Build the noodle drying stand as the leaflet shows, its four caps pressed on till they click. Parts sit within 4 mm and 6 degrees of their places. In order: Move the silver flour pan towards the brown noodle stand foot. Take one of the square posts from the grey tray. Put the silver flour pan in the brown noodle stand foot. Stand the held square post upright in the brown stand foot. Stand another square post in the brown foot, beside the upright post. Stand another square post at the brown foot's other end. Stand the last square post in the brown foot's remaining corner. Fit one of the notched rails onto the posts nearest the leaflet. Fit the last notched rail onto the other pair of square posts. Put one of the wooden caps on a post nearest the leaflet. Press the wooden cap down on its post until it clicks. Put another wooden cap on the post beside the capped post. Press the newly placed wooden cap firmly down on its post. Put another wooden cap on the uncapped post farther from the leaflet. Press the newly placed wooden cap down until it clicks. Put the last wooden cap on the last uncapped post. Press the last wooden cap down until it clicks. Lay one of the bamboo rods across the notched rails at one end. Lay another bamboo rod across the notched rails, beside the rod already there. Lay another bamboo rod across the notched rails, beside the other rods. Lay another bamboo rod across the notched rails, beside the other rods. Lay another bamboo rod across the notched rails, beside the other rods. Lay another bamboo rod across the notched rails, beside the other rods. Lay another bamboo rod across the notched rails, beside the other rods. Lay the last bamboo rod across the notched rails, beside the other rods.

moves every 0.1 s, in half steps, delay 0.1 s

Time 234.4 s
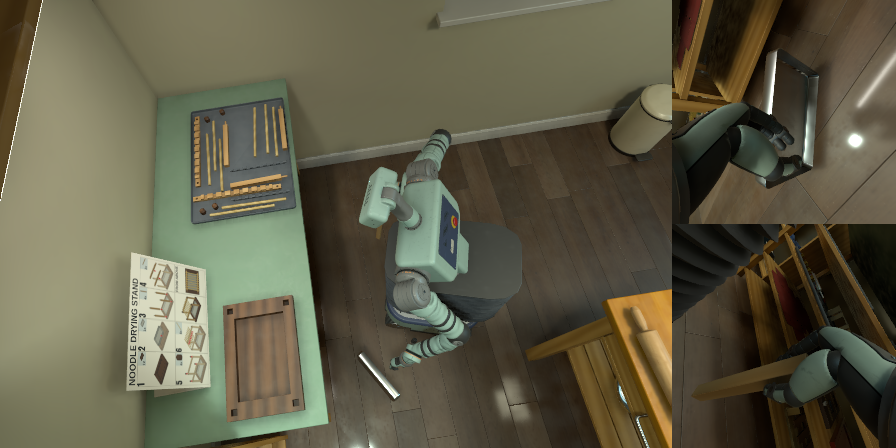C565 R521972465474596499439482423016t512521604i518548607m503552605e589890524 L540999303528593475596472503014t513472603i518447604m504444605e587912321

L488506505479546486500
L488508503479546486500m500499500
L488508503479548486500
L492508503479546486500
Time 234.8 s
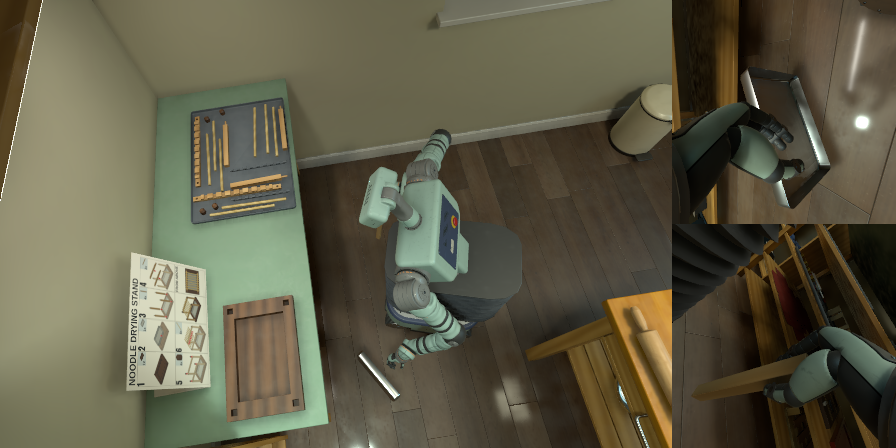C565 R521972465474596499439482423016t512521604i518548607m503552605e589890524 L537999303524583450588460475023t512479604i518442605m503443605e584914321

L490508503477546486500
L490508503476546484500
L492510503478546484500
L492510503479546486500
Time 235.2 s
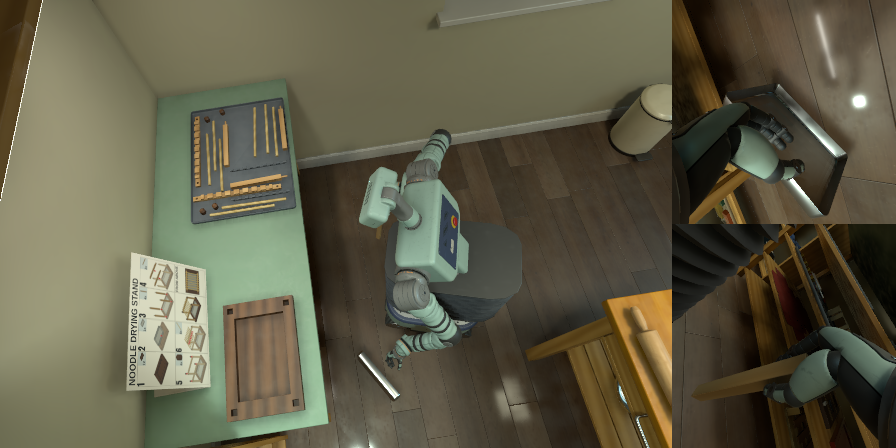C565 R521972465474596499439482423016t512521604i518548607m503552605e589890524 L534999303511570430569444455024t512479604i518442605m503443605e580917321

L494508503479546486500
L492508503479546486500
L492508501479546486500
L492508499479546486500
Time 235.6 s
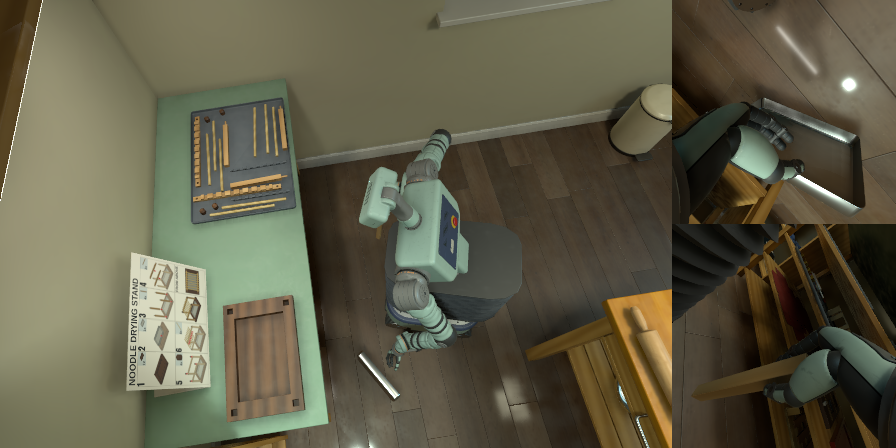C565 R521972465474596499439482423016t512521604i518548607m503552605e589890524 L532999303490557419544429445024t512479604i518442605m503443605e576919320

L494508499478546484500
L494508501478546484500
L494508499479546486500
L492508497479546486500
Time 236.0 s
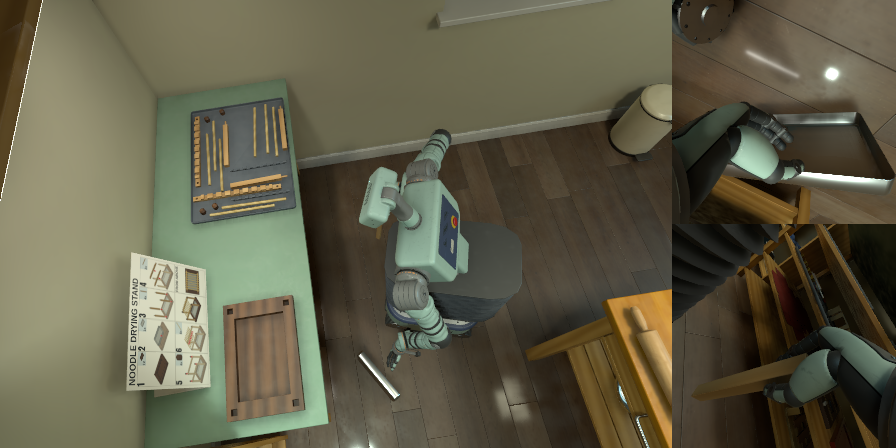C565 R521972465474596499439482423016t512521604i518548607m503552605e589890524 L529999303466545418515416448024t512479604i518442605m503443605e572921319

L494508499479546486500
L494508499479546486500
L494508497480544486500
L491506495480542486500
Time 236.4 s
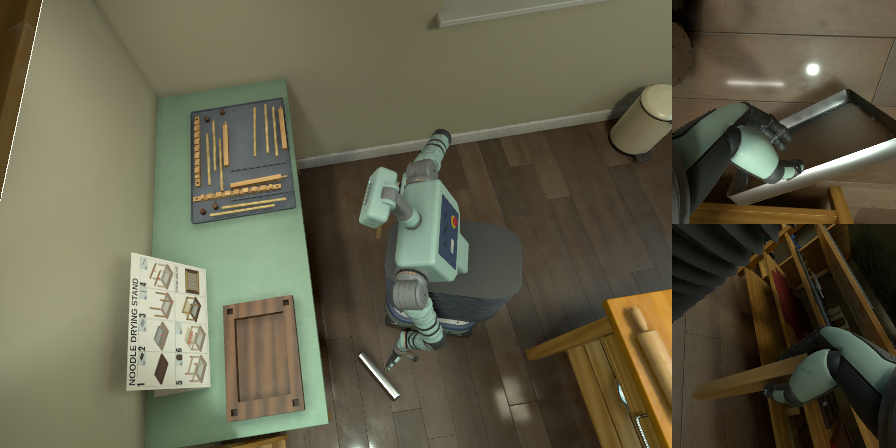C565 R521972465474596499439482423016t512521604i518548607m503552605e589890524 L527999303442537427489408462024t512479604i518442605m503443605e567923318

L496504496483536488500
L496504498487528491500
L498502498494514497500
L500500498498504498500
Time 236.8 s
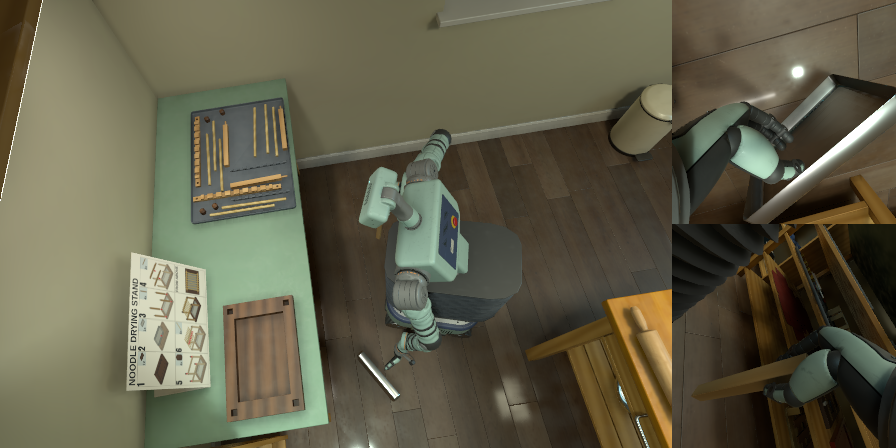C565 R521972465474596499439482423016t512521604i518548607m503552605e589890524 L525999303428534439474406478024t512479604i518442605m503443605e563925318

L500498500
hold
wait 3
L500498502
hold
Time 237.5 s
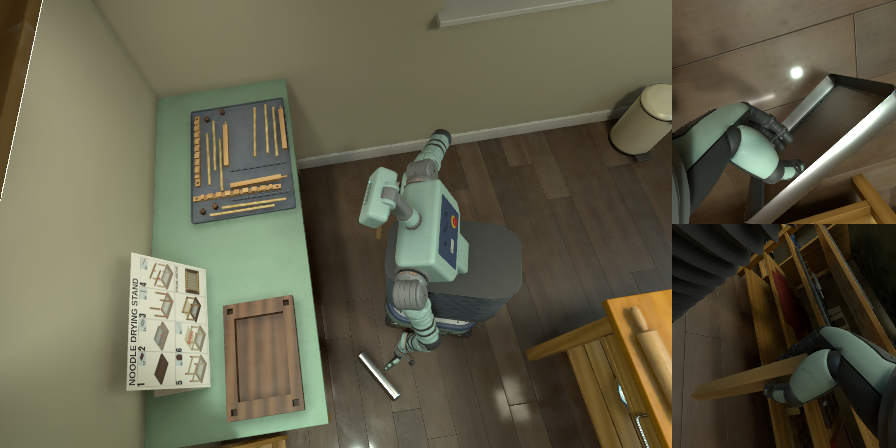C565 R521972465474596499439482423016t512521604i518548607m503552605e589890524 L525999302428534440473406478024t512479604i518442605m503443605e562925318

hold
hold
L490498497500500502500
L479498492
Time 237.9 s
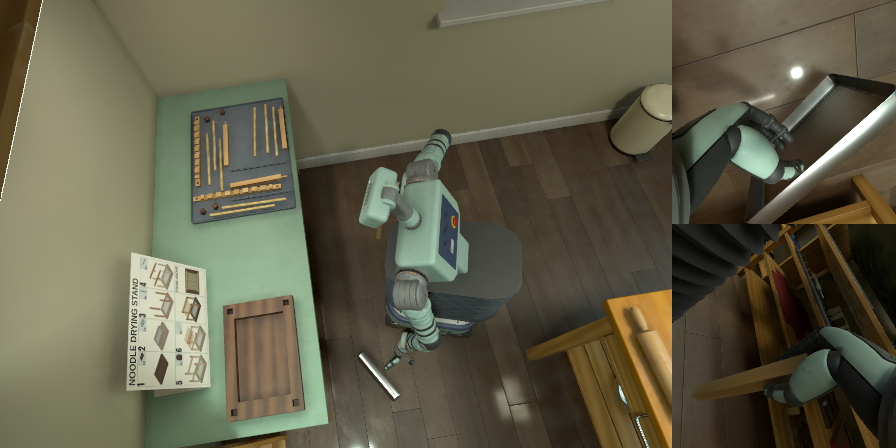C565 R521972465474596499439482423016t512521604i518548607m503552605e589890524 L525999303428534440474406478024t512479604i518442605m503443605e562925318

L477498486
L476498480
L476496478
L476496480
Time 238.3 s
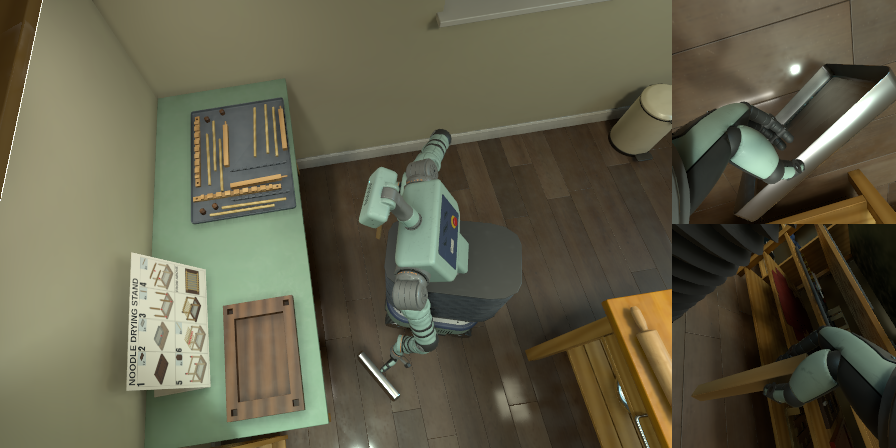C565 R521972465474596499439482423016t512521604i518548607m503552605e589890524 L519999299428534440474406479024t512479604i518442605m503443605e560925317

L478498482
L482498484
L489498489
L491498493
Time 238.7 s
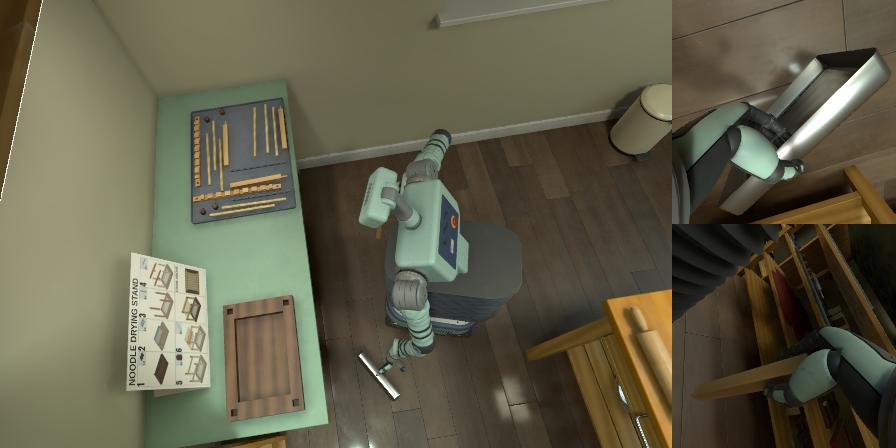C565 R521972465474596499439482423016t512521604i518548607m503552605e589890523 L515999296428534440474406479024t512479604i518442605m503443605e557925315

L493498495
hold
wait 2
Lt500495500i500506500m500505500
hold
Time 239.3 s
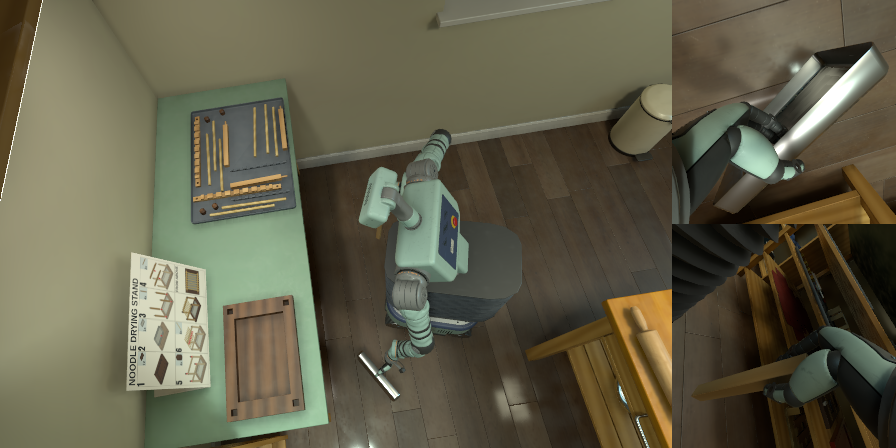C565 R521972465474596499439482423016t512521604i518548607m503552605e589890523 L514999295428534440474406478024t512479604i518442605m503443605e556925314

Li500506500m500505500
Lt500497501i500506500m500505500
Lt500497501i500506500m500505500
Lt500496500i500506500m500505500
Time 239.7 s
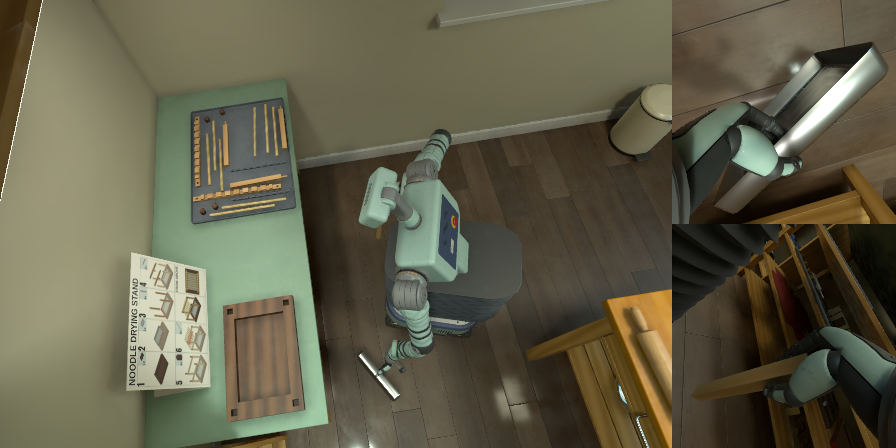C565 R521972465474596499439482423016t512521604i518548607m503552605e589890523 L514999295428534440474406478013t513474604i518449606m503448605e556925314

Lt500494500i500507500m500506500
Lt500494500m500506500
Lt500494500i500502500m500505500
Li500503499m500501499
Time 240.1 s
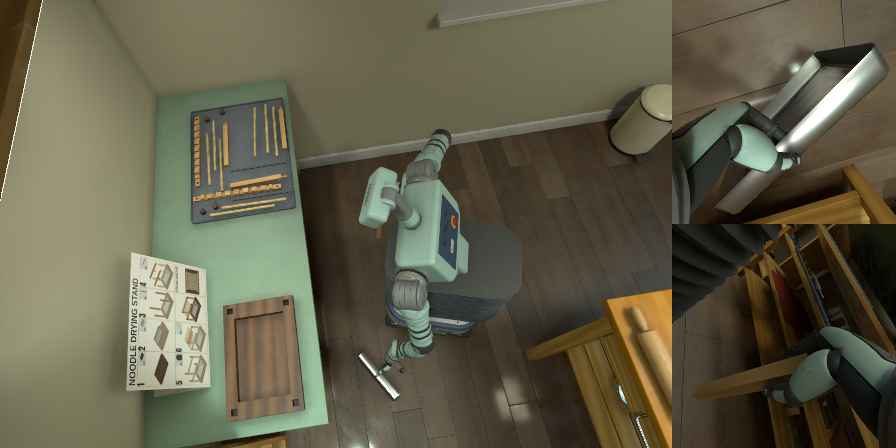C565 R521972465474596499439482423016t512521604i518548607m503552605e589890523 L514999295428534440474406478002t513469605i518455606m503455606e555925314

Lt501491497i499509497m500503498
Lt502484493i498514494m500506496
Lt502479490i498516493m501508496
hold
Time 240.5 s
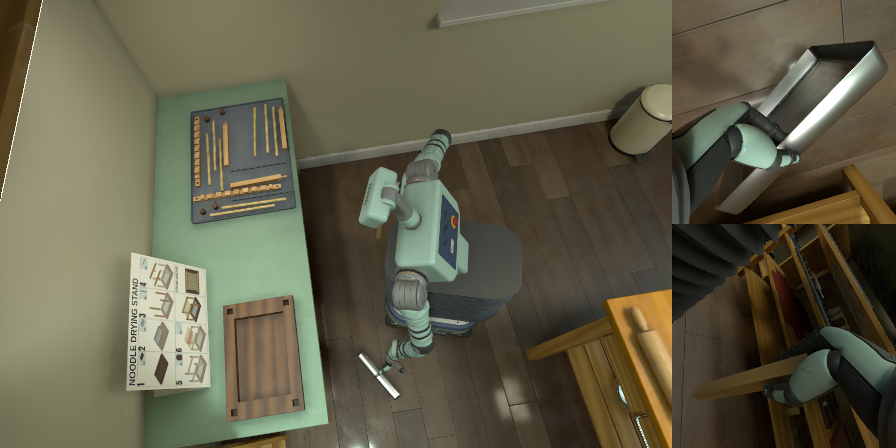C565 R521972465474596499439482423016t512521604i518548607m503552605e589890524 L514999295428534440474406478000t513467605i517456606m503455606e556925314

hold
Lt502481491
hold
hold
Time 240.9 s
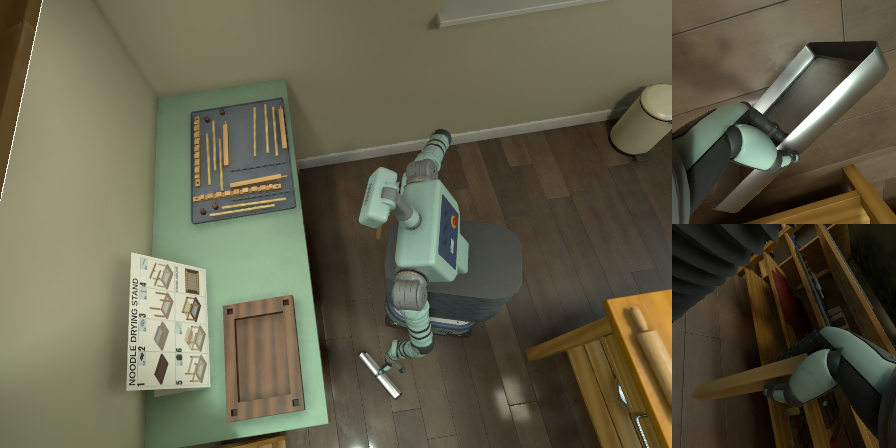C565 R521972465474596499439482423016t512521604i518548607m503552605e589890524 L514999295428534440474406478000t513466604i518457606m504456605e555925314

L500494500
L500490500
L500488500
L502484500
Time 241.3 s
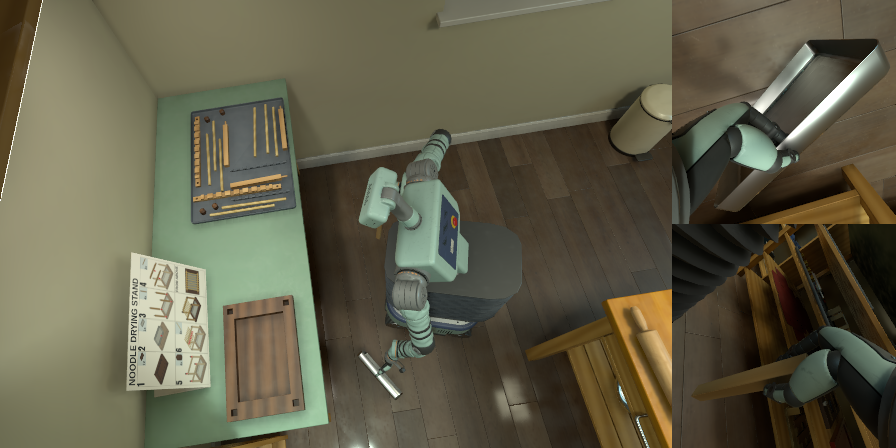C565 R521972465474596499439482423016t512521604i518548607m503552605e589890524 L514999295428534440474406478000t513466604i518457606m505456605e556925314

L502480500
L500478500
L500478500
L500482500500500502500
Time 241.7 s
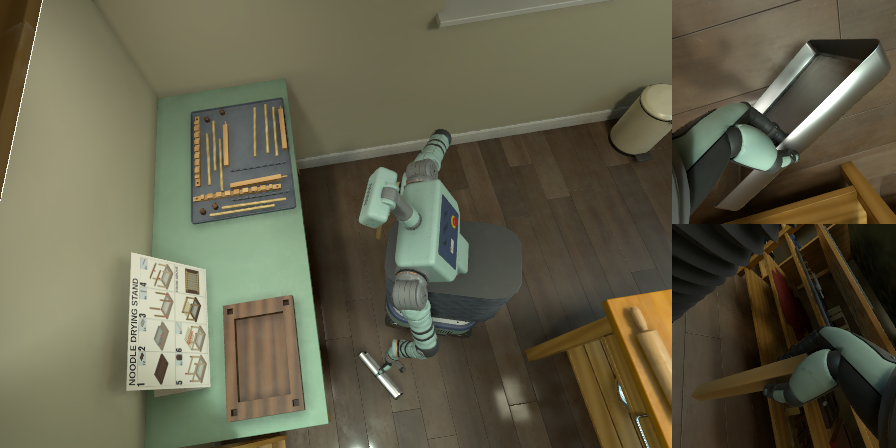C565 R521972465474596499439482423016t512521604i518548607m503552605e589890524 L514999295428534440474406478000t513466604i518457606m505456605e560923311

L500488500
hold
hold
hold
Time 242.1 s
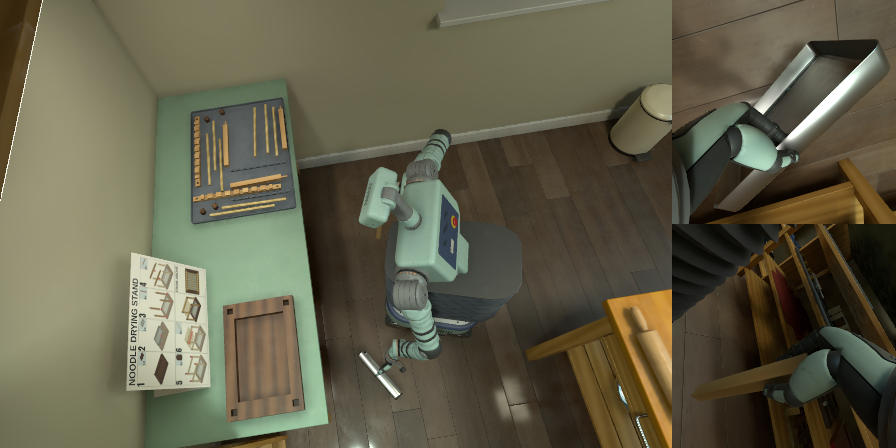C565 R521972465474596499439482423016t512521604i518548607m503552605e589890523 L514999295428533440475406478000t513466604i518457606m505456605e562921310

R500492500 L500494500
R500482500500500502500e498488500 L496484500e494488497
R498470500e500476498 L494470501500500502500e492474501
R500458500e500464498 L494458501e495462507
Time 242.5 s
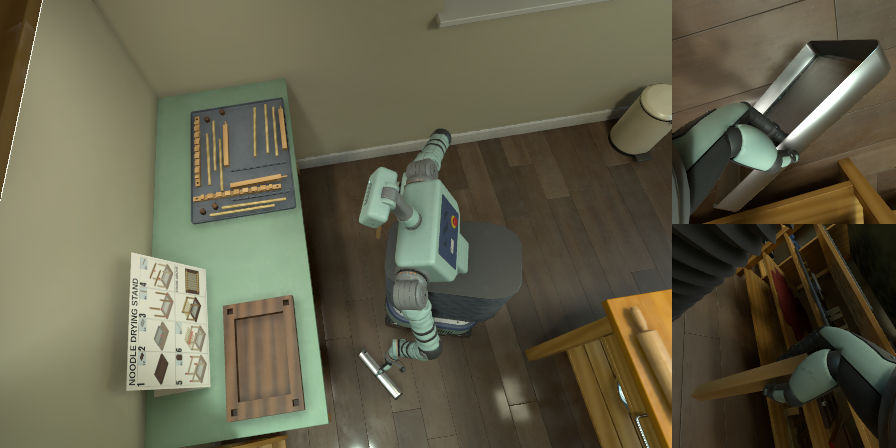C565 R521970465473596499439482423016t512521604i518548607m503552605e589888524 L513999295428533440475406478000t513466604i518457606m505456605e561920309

R500448500500500502500e498456500 L498450500e500456504
R500444500e498452502 L500446500e506452501
R500452500e496456500 L500452500e503456506
R502456500e496456500 L500456500e499458506
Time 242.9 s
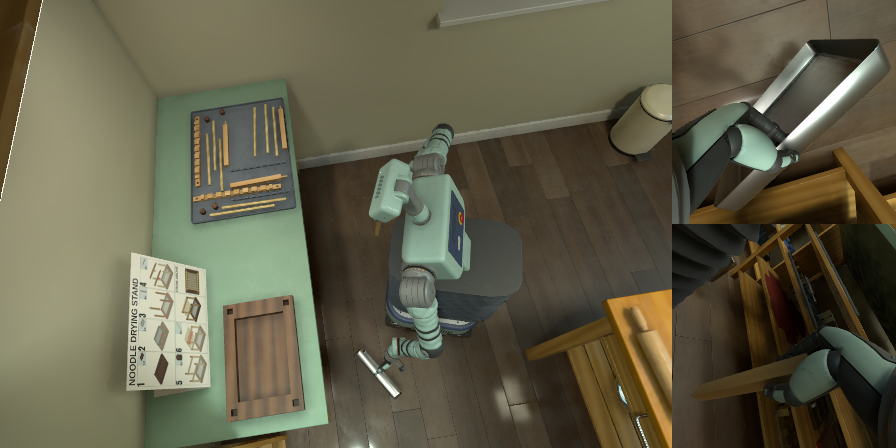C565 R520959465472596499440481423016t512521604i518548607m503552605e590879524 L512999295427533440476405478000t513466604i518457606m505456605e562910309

R502458500e496458498 L500458500e495460509
R502460500e496460498 L502460500e495460513
R502458500e496458498 L502458500e497458512
R502458500e496458498 L502458500e495458511
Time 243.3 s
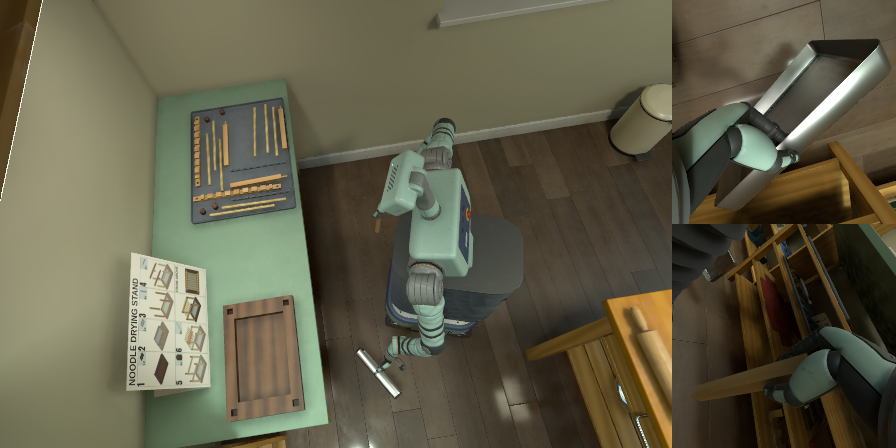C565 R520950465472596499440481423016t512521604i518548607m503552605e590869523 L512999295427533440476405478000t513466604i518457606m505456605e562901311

R502458498e496458498 L502460500e493458511
R502460500e496458498 L504460500e493460513
R502460500e496458498 L504460500t503481492m499508496e495458513
R502458500500500498500e496458498 L504458500e497458512
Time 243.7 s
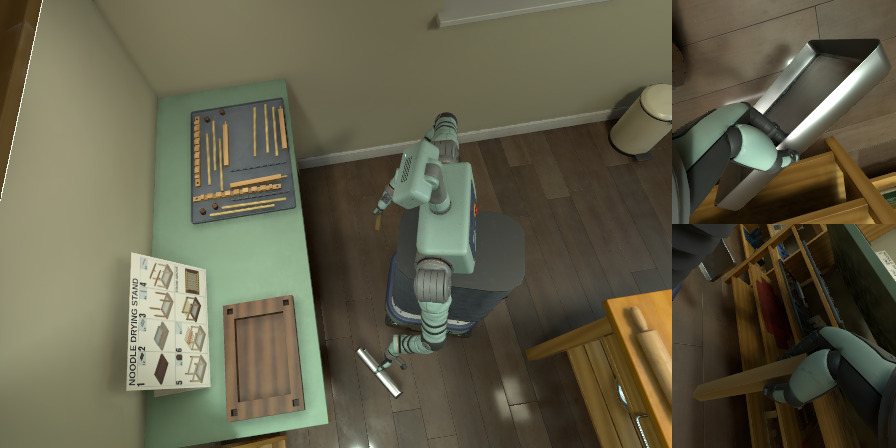C565 R520942465472596499440481423016t512521604i518548607m503552605e590860523 L512997295427533440476405478000t513466604i518457606m505456605e561892314

R502460500e496458498 L504460500e493458513
R504462500e496460496 L504464500e490460517
R504468498500500498500e495464494 L504470500500498498500m501506497e480464524
R504480500e495472492 L506480499e469470531
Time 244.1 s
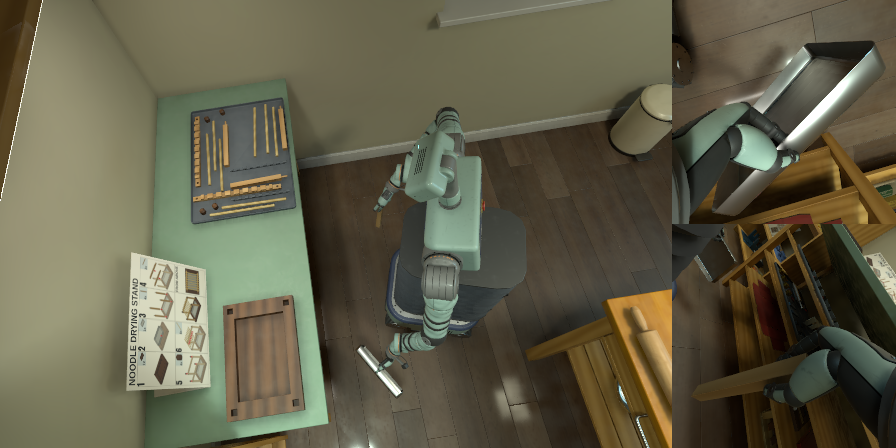C565 R521933465473596499439482423016t512521604i518548607m503552605e589851522 L513988295427533440476405478000t513467604i518457606m502456605e560882317

Re496488496 L506490499e476486522
Le491498507
hold
hold
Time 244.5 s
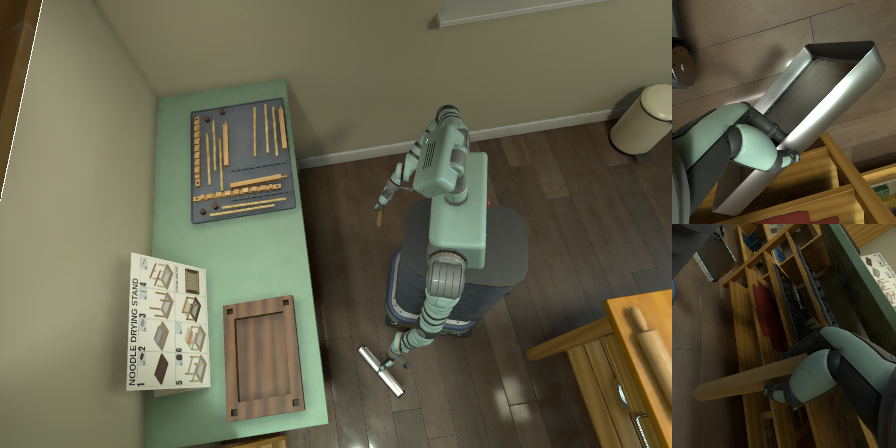C565 R521932465474596498439482423016t512521604i518548607m503552605e589847521 L514986295428533439475406478000t513467604i518457606m503456605e555878321

L500498500
R500494500 L500496498
R494484501 L501486488502502500500
R484470502500502500500 L504476476502502498500
